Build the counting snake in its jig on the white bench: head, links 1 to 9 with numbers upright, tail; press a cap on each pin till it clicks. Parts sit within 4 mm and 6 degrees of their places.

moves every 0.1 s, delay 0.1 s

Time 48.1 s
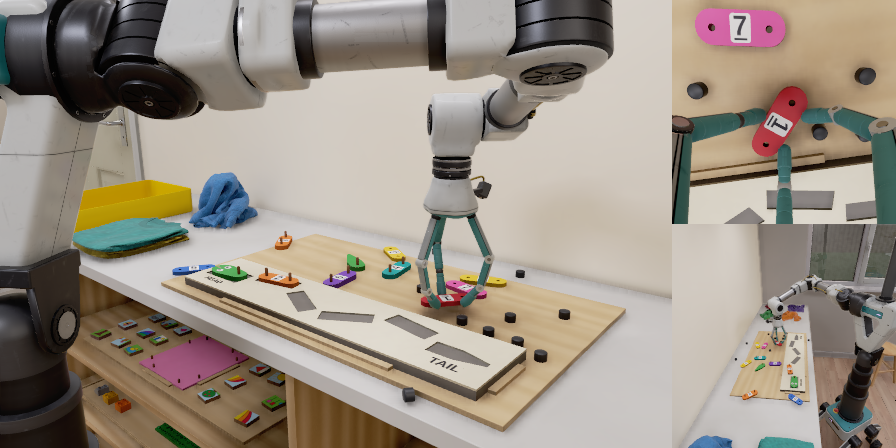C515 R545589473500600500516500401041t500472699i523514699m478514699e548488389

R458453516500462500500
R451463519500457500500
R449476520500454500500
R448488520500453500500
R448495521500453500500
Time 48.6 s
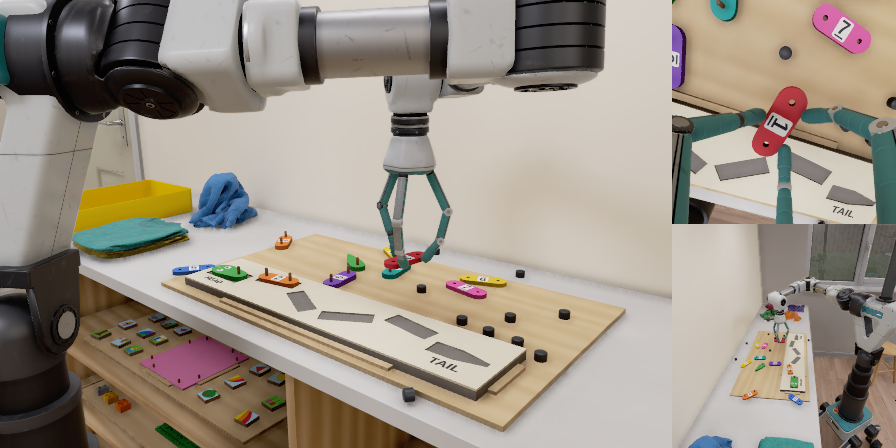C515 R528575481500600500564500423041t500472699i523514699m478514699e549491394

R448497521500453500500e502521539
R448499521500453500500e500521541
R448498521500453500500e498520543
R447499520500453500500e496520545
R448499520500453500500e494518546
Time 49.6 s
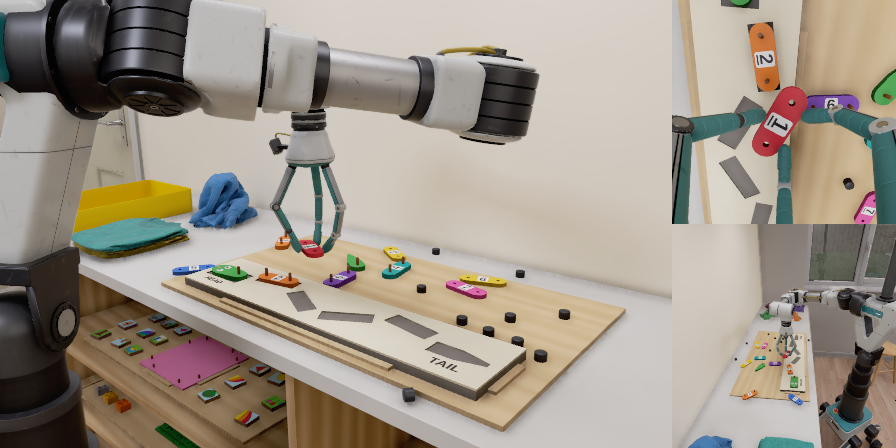C515 R488574499500600500591500542041t500472699i523514699m478514699e546508431

R448509520500453500500
R448514520500453500500
R450517520500455500500
R454519518500459500500
R464516514501468500500
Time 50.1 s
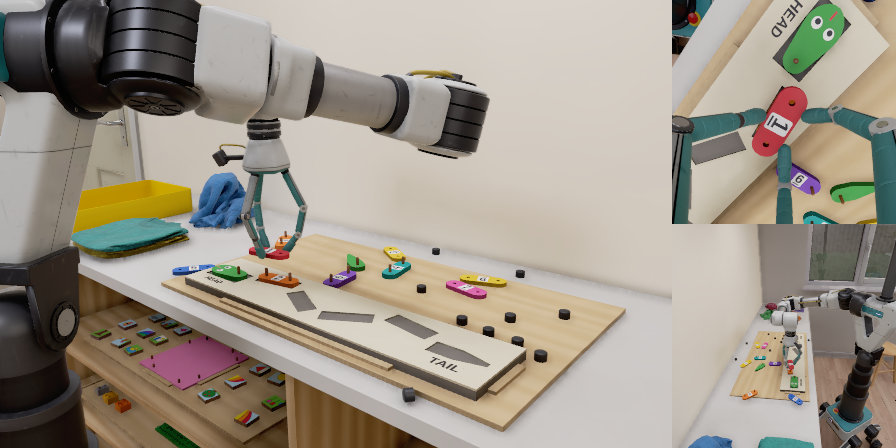C515 R468579508501600499548500588041t500472699i523514699m478514699e537515451

R474512509501477500500
R485506504501487501500
hold
hold
R499499499500499500500
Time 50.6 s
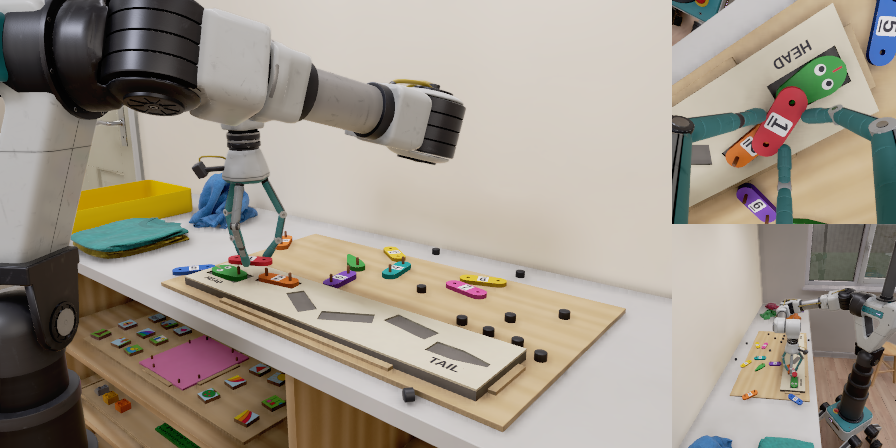C515 R460583511500600500524500597041t500472699i523514699m478514699e532518460

hold
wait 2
R500500499500500499500
R501501499500500498500
R501502499
R501503499
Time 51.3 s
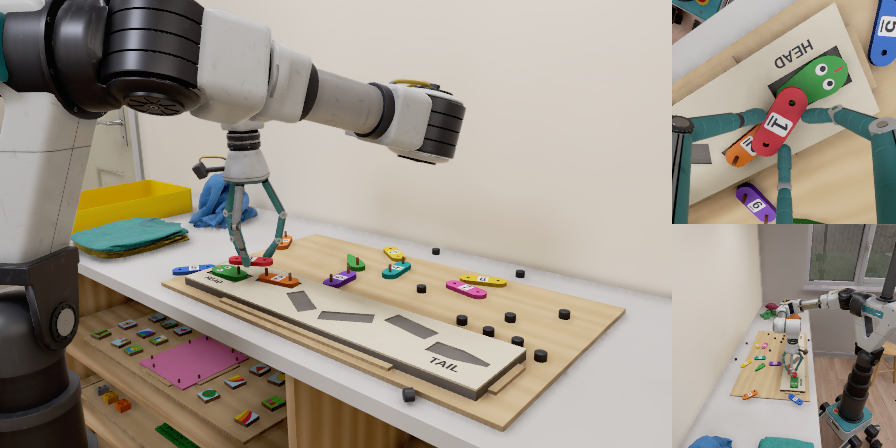C515 R461583511501600500523500597041t500472699i523514699m478514699e532518460

R500505499
R499506499
R499508499
R499508499
R499509499
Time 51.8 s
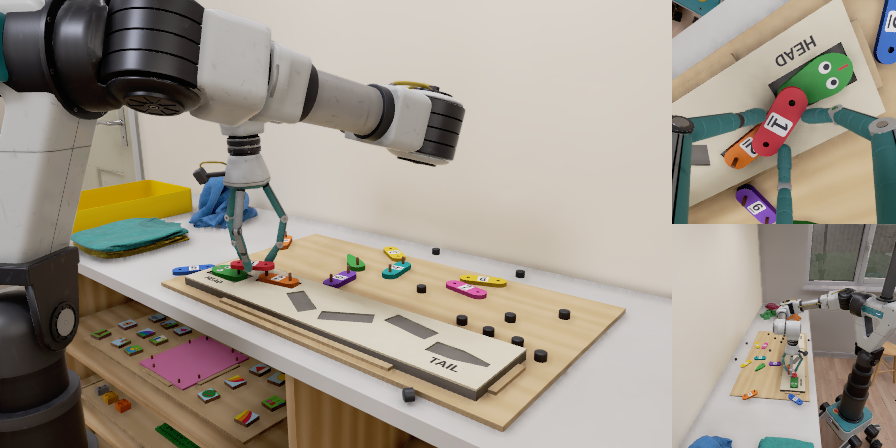C515 R461586511502600500523499597041t500472699i523514699m478514699e531519460

R499508499
R499506499
hold
hold
hold
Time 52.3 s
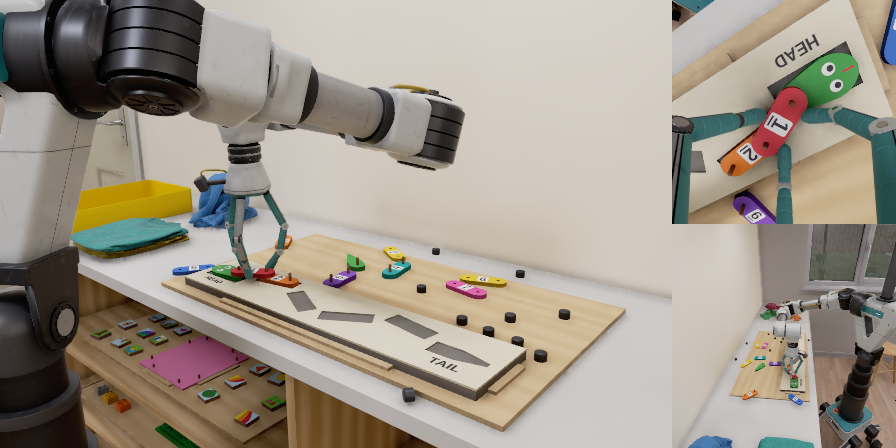C515 R461589511502600500523499597041t500472699i523514699m478514699e531520459

hold
R499500499t500501500i499499500m501499500
Rt500499500i500500501m500500501
Ri501501500m499500500
Rt500498500i502501500m498501500
Rt500498500
R499497500t500497500i503501500m497502500
R500490500500501499500t500492500i508504500m492504500
R502483500500503500500t500487500i512507500m487507500
R510476502500510500500t500484500i515509500m484508500
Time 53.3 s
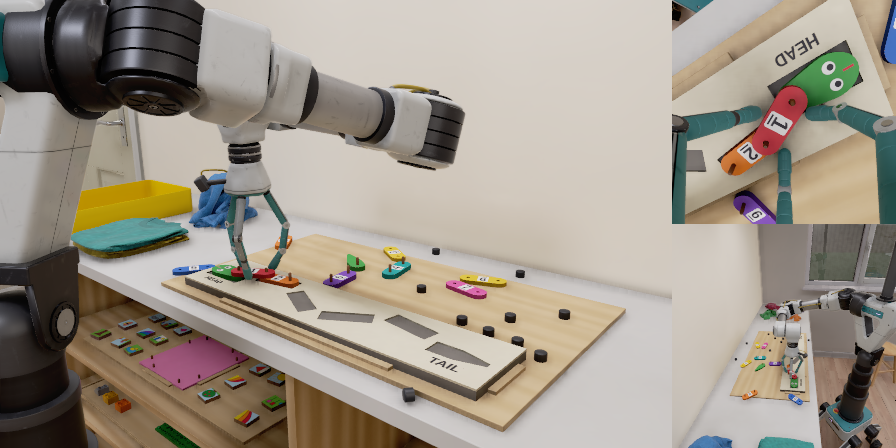C515 R461588511502600500523499597056t500465700i530517699m471517700e531520459

R521473504501518500500i511506500
R535478506501528500500
R545487507501536500500
R551494509500542501500
R554498510500544500500
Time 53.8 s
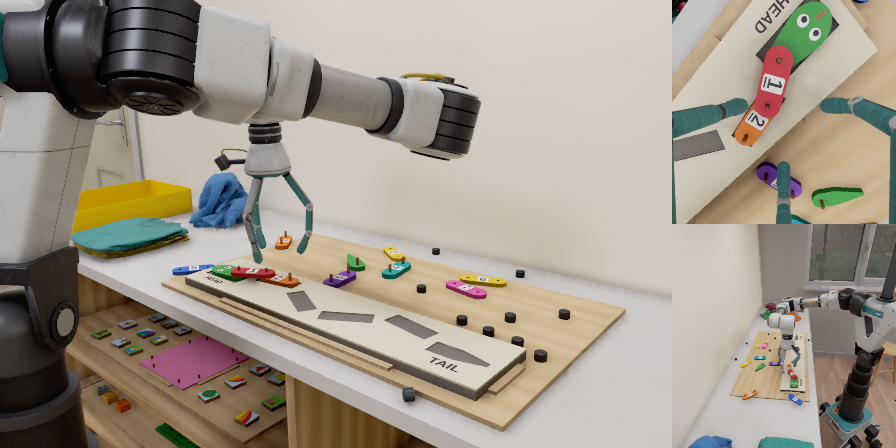C515 R473580513502600500552499585085t500451700i543525699m458524700e536516454

R555499510500545500500
R556499510501545500500
R556498510501545500500
R556498510501545500500
R555499509501545500500
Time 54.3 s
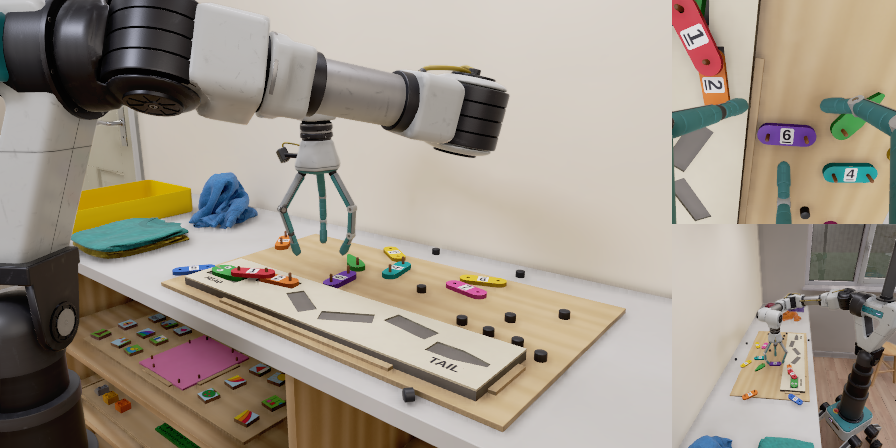C515 R495580517501600499592500539085t500451700i543525699m458524700e542513443

R555499510500545500500
R556502509500545500500
R555506510500545500500
R553513509501543500500
R548519508501539499500
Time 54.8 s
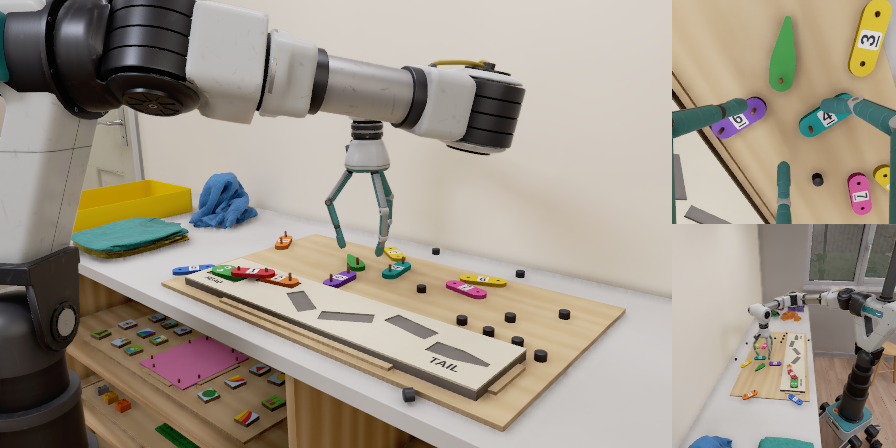C515 R518582520499600499597500477085t500451700i543525699m458524700e544511436

R538518506500531499500
R527515505500522499500
R514508502
R506503501501506499500
hold
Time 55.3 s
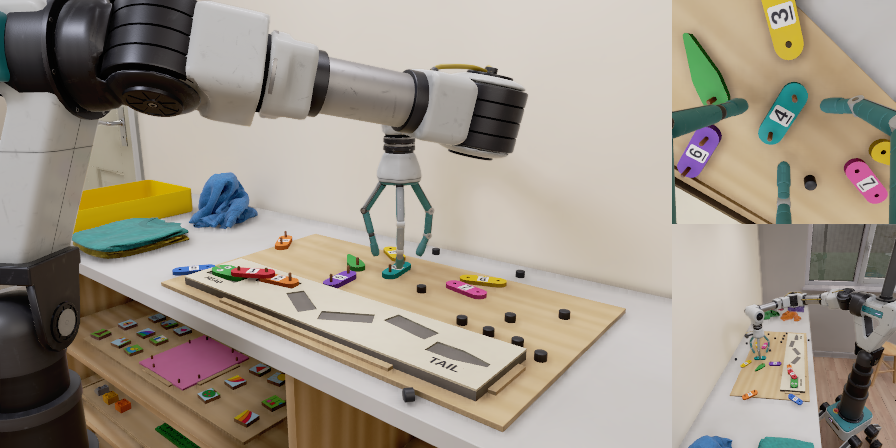C515 R531588522499600499583500444085t500451700i543525699m458524700e544513435

hold
R499499499500500500500
hold
hold
R498509499t500506500i495497501m505497500
R498518498500499500500t500511500i490494500m510495500e500502498
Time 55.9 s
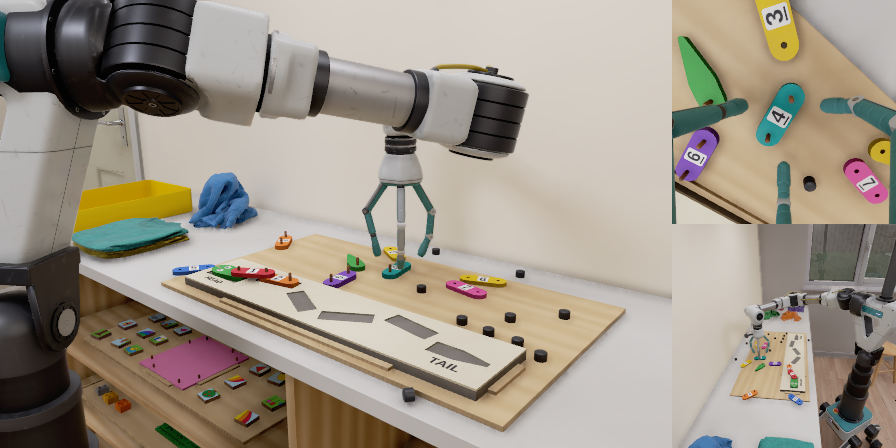C515 R531588522500600499582500443085t500451700i543525699m458524700e544513434

R499520498t500512500i490494500m511494500
R499514498t500512500i490494500m511494500
R499506499t500512500i490494500m511494500
Rt500512500i490494500m511494500
Rt500505500i496498500m505497500
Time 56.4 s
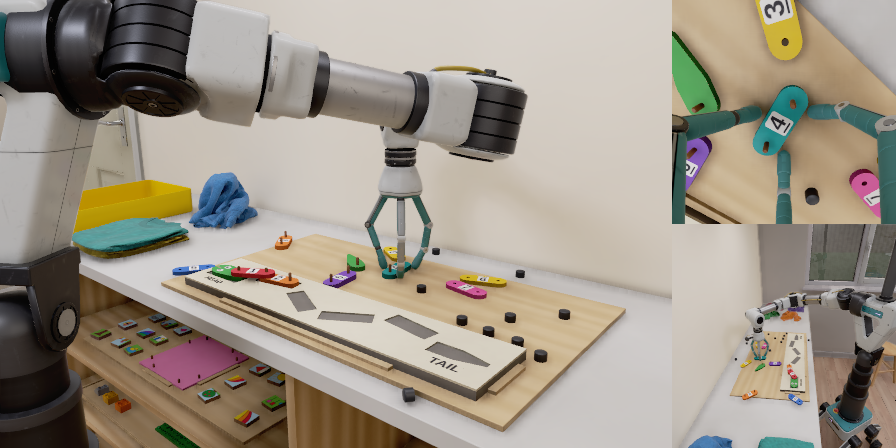C515 R531594522500600499583500444051t500469700i528516699m472516700e544513434

R499497499t500500499i496498500m500499500
R499491499501501500500t500503499i497498499m504497499
R497483497501503500500t500506499i494496499m507496498
R492473493500510500500
R485467487500518500500
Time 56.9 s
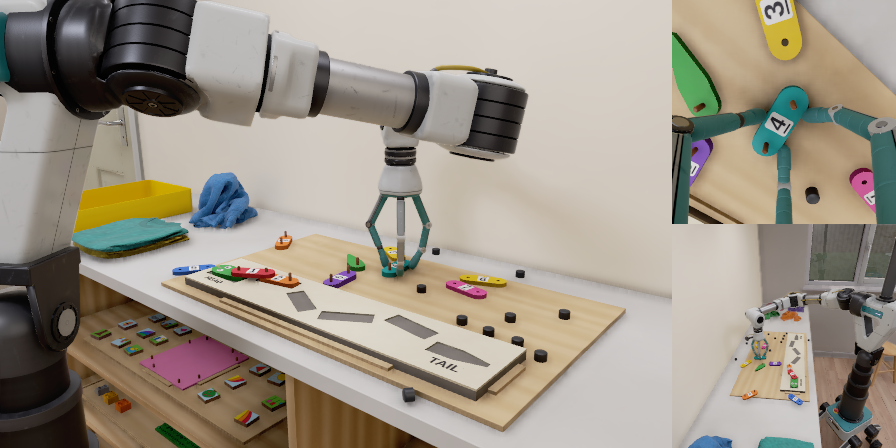C515 R531593522499600500582500443042t500473699i524514700m477514700e545513434

R477472480500529500500m504496499
R471482474500537500500i495496498
R467492470500543500500m504495499
R466497469499545500500
R465498469499546500500
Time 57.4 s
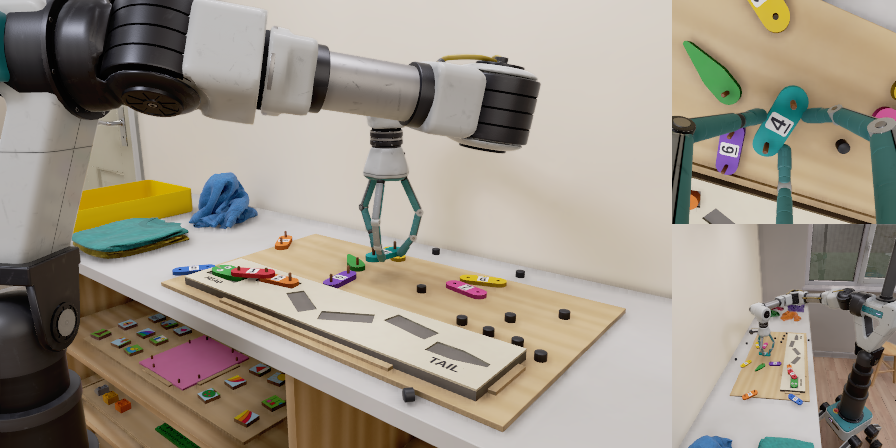C515 R523584515500600501555501417041t500473700i523514699m477514700e546510429

R465498468499547500500
R465498468500547500500
R465498468500547500500
R465499468500547501500
R465499468500547501500
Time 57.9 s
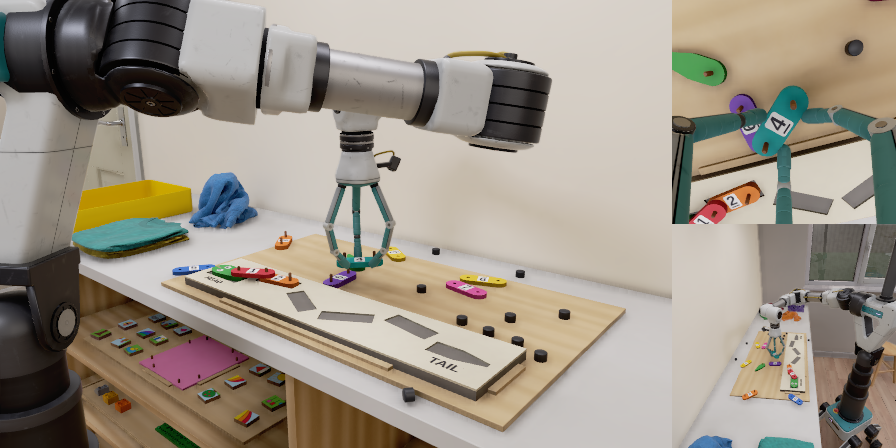C515 R509584503500600501495501400041t500473700i523514699m477513700e548509423

R465499468500547501500
R465499468499547500500
R465500468499547500500
R465502469499547500500t500506498i497496499
R466504470500545500500
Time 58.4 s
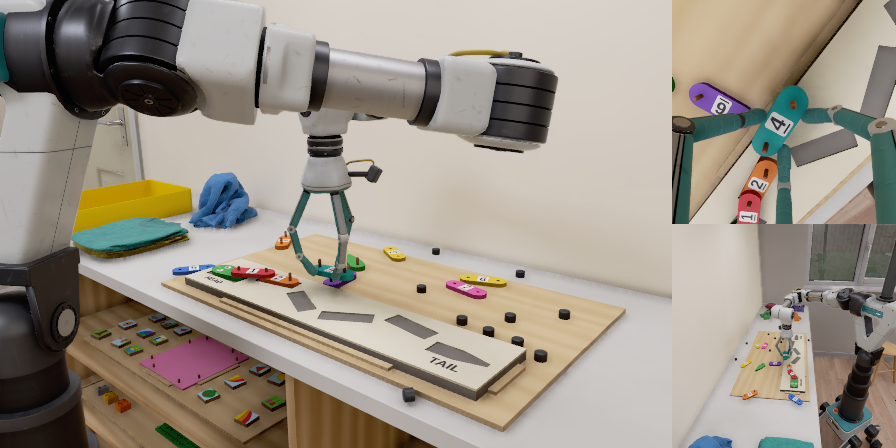C515 R495584491500600501436501423041t500473700i523514699m477513700e548509420

R469505473500541500500
R475505478500532501500
R482503484500523501500e501497497
R489502491500514501500e501496497
R495500495
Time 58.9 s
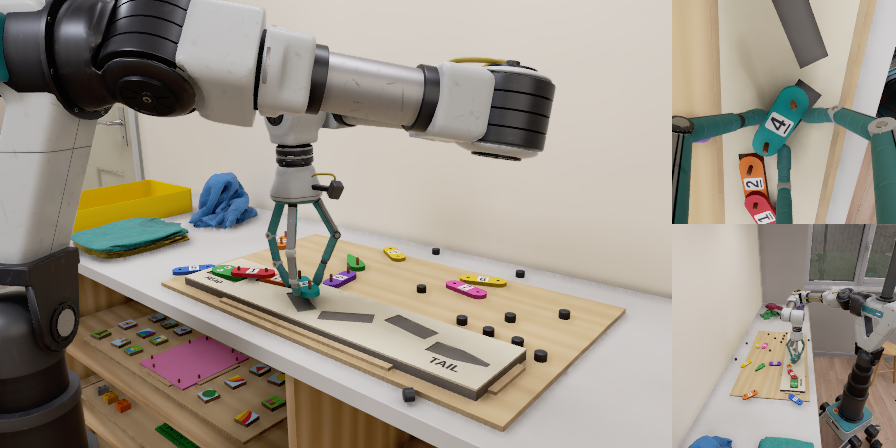C515 R484586481500600501406500465041t500473699i523514699m477513700e548511420

hold
hold
hold
hold
R498503500499499499500
R498507499499498499500
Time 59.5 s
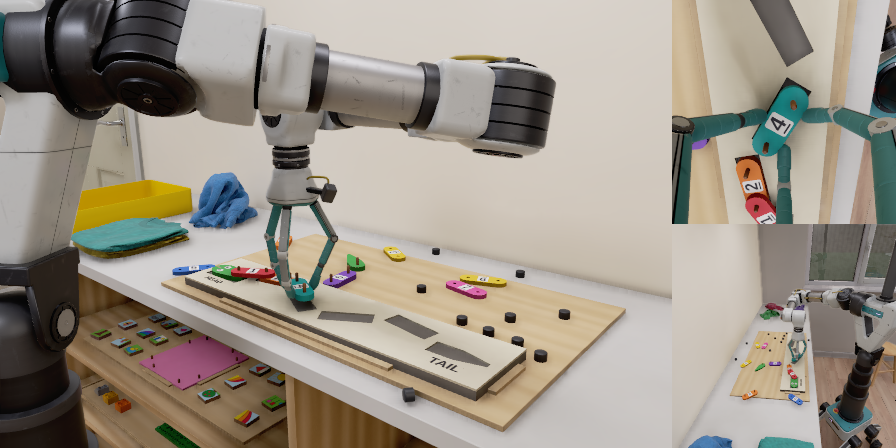C515 R483586480500600501404500471041t500473699i523514699m477513700e548510420

R498510499
R498510499
R498507499
R498505500
R499503500
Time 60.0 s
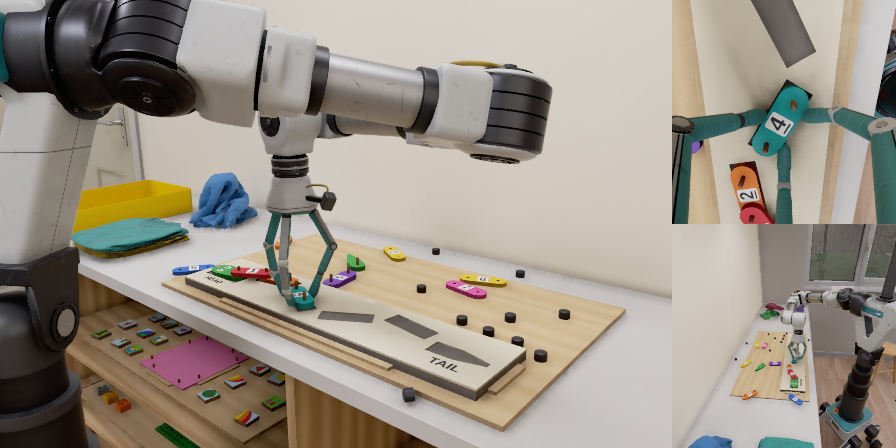C515 R483590480500600499405500469041t500473699i523514699m477513700e547512421

hold
hold
Rt500505499i497497499m502497499
R499501499t500502500i499499500m501499500
Rt500499500i501500500m499500500
Rt500499500i501501500m499501500
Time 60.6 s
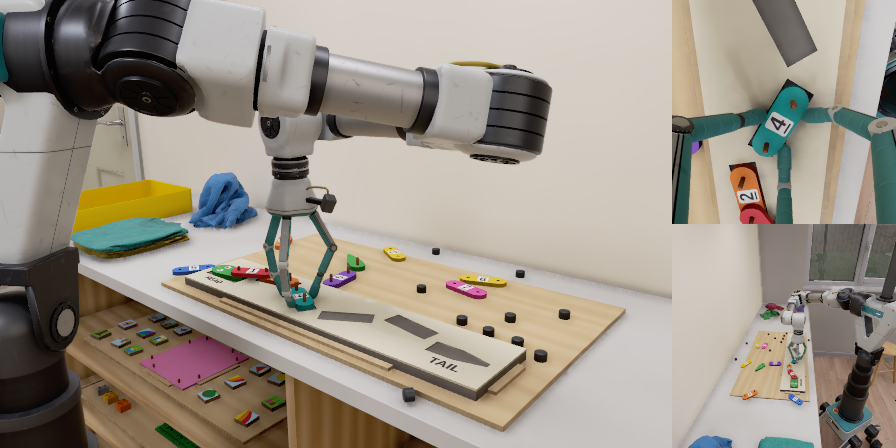C515 R483591480500600500405500469041t500473699i524514699m478514699e547512421

R499500499t500498500i502501500m498501500
R499498499t500497500i503502500m497502500
R499493499t500494500i506503500m492504501
R499487499t500488500i511506501m487507501
R499481500t500492500i507504500m490505500
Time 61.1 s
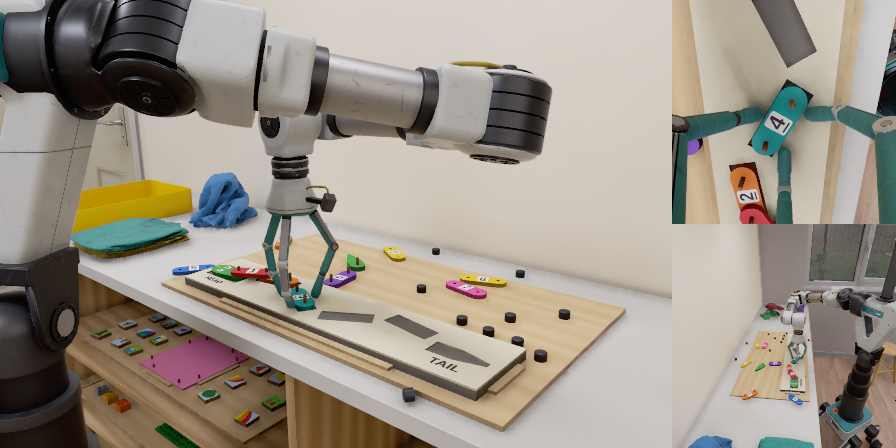C515 R483590480500600500405500469053t500467699i528517699m472517699e547512421

R499479500i504502500m496502500
R498484499
hold
R498496499
hold
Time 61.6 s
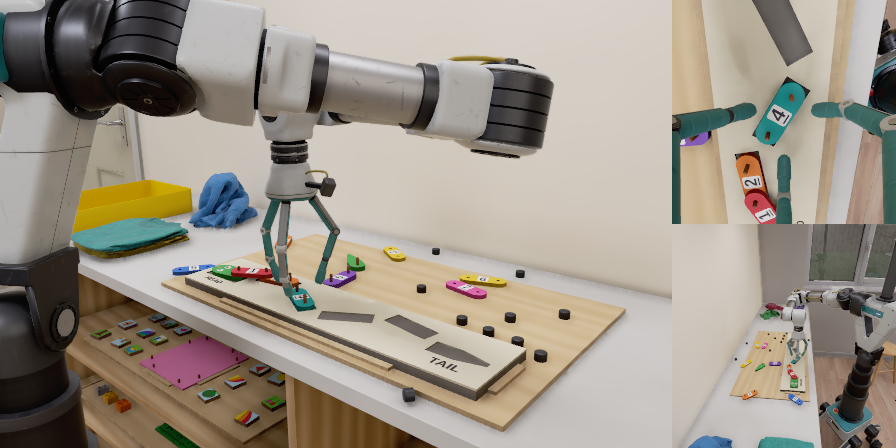C515 R483584480500600500405500469066t500460699i534520699m466520700e548511421

hold
R503493506t500497500i503502500m497501500
R508489514500501500500t500491500i508504500m493504500
R518488529t500491500i508505500m492505500
R528491544500502500500
R536494556500503500500
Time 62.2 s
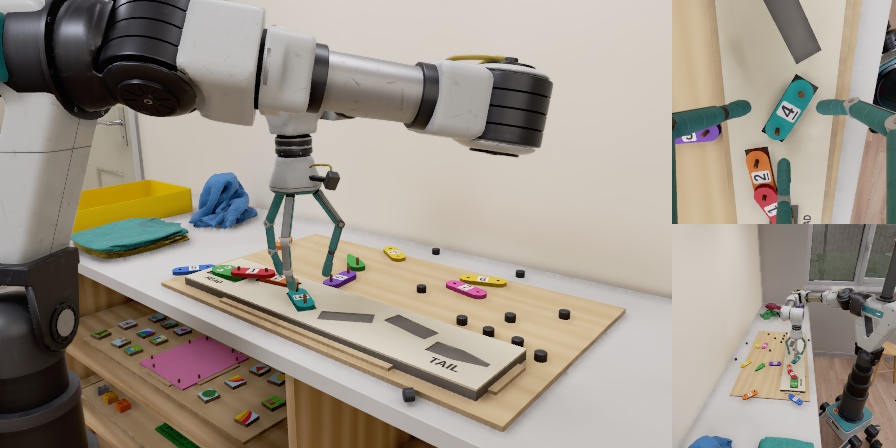C515 R485582484500600500405500470081t500453699i540523699m460523700e548510422

R541496564501503500500
R543498568501503500500
R544499569501503500500
R544499570501504499500
R545499570501504499500
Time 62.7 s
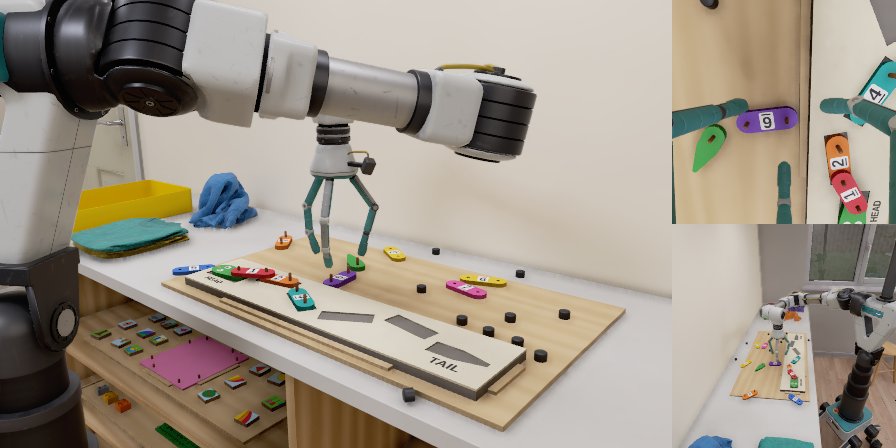C515 R502581508499600499404499473085t500451699i542525699m458525700e545513431

R545499570501504499500e484503541
R544501569501503499500
R542508566501503499500
R538515561
R530518548502502499500
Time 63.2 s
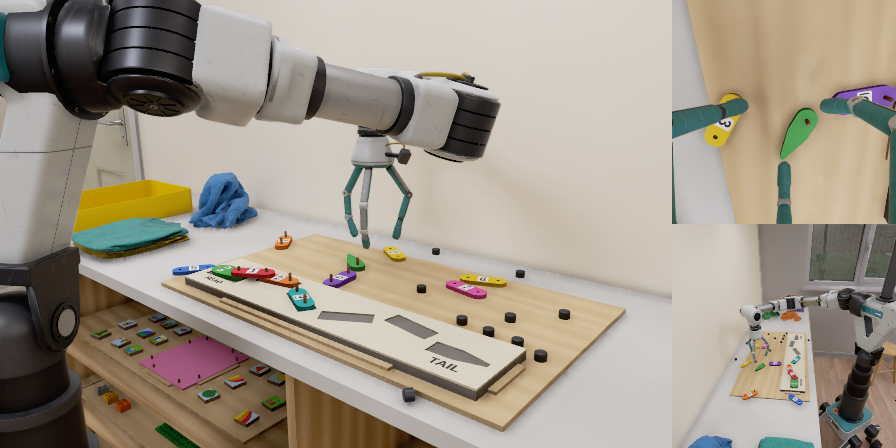C515 R520582536499600499402499478085t500451699i542525699m458525700e538515449

R522517534
R512511518
hold
hold
hold
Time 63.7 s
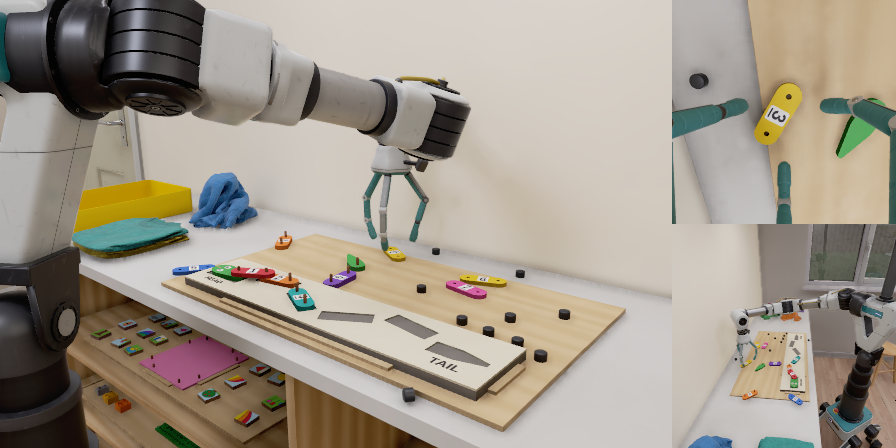C515 R530588549499600500402499480085t500451699i542525699m458525700e532516460

R499499499500501499500
hold
hold
R499498499500500500500
R499505499t500506500i495497500m505497500
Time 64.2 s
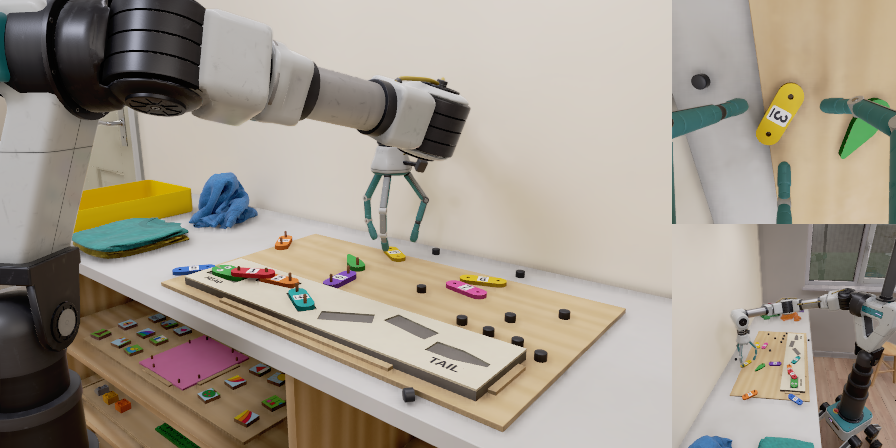C515 R530588550500600500402500481085t500451699i542525699m458525700e532516460

R499518499t500511500i490494500m510494500
R499524499t500512500i490494500m510494500
R499521499t500512500i490494500m510494500
Rt500512500i490494500m510494500
R498502500t500512500i490494500m511494500
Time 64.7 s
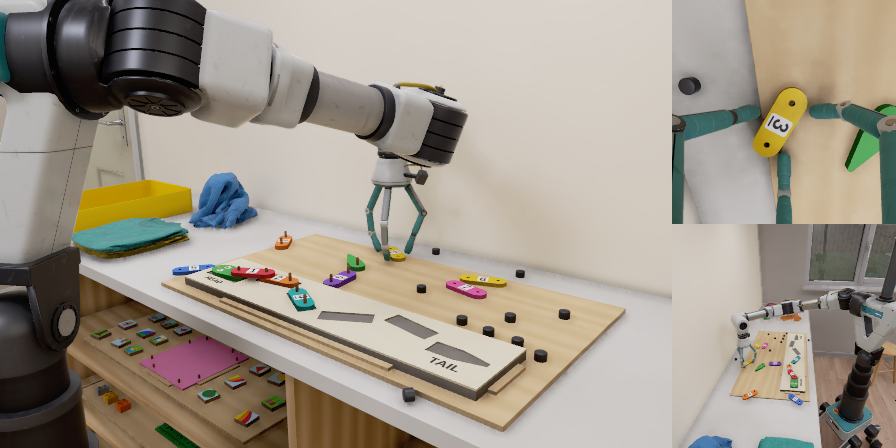C515 R530595550500600500402500480056t500467699i530518699m470518699e531519460

R499499499t500501500i497498500m504498500
Rt500501500i498498500m505497499
R500499498t500503499i496498499m506496499
hold
R499494498500499499500
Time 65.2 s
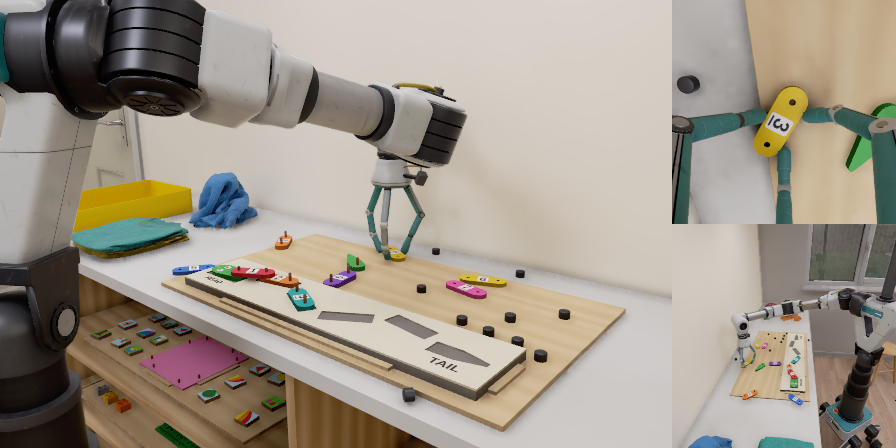C515 R530595550499600500402500480043t500473699i524514699m475515699e531519460

R498487498500498500500m504497499
R495475495500493500500
R491463491500486500500
R486459484500475500500
R482465478500466500500
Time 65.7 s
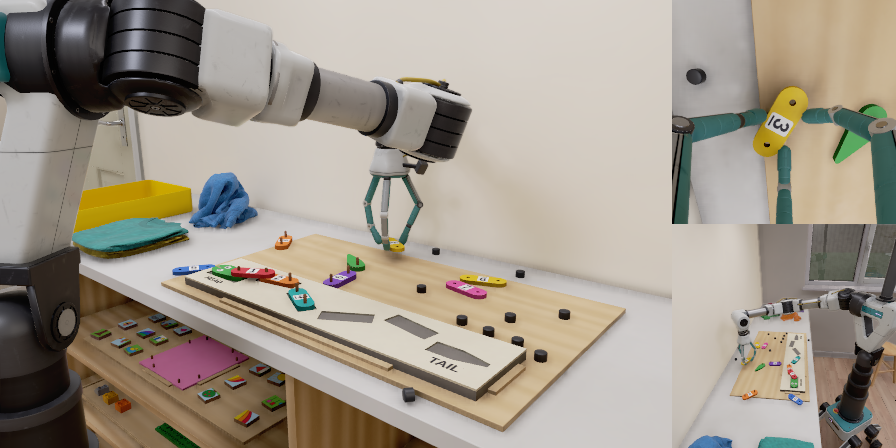C515 R528587548500600500404500472042t500473699i523514699m476514699e533517459

R478476473500458500500
R476487471500454500500
R475494470499452500500
R475497470499452500500
R475498470499452500500i499497500
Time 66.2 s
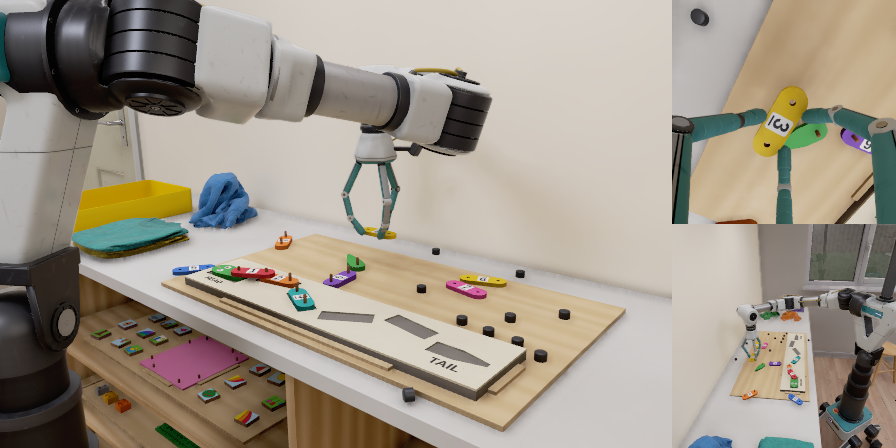C515 R520580538500600500436500423042t500473699i523514699m476514699e538514451

R475499469500452500500
R475499469500452501500
R475499469500452501500
R475498470499452500500
R475498470499452500500
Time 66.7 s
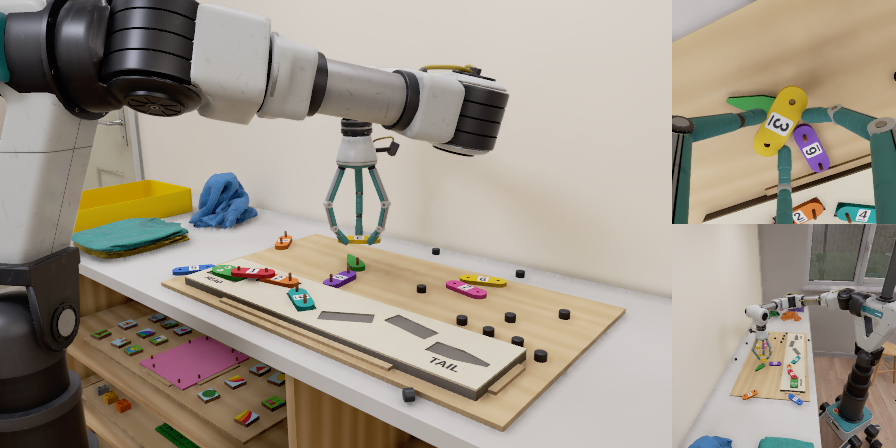C515 R510580527500600500497500400042t500473699i524514700m477514699e541513444

R474498470499452500500i498498499m501497500
R475499470499452500500
R475499470499452500500
R475499470500452501500
R475499470500452501500
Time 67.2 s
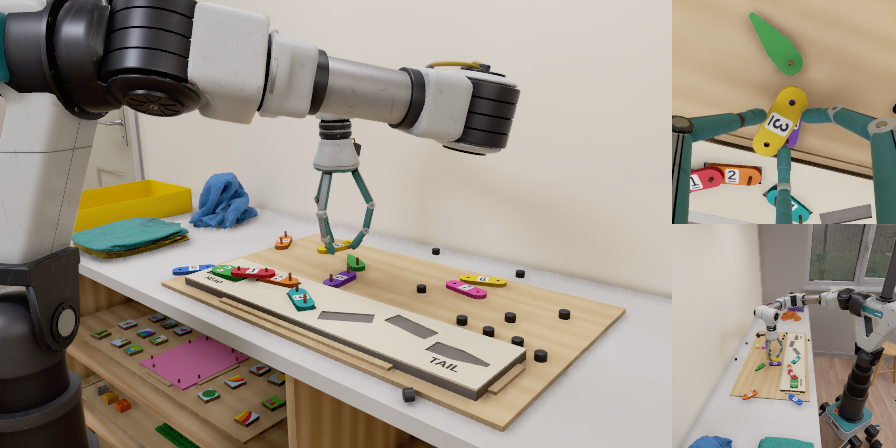C515 R500580515501600500559499419042t500473699i523514699m476514700e543512439

R475499470500452501500
R475499470499452500500
R475500470499452500500
R475501470499453500500e504495491
R475503470499453500500
